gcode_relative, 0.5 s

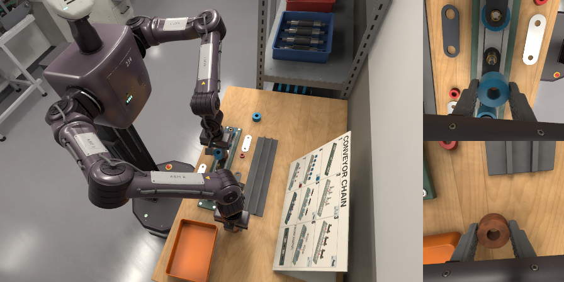R 572 -282 40, 0 0 -100, 100 1 0, 41. L 444 -36 94, 0 1 -100, -100 -1 0, 40. Base. Camera 692 -545 944, -28 53 -80, 94 31 -12

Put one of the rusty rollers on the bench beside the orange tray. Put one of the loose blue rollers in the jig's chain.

T1 G91 G1 X0.0 Y0.2 Z0.1 A0.0 B0.0 C0.0 S31.6
T2 G91 G1 X4.1 Y-26.6 Z-2.6 A0.1 B0.0 C0.0 S30.2
